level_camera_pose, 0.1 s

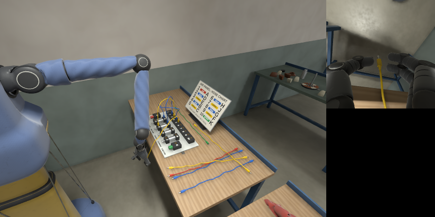R -180 1051 811, -1 98 18, -68 -14 72, 31, tips 0 -27 159, 15 26 160, -15 26 160. Base. Camera 1847, -1 57 82, 100 2 0
R455763453499598518432486572031t500500500i500500500m500500500 B500500500

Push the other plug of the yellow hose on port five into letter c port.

R456765455500598519432486572031t500499501i500501500
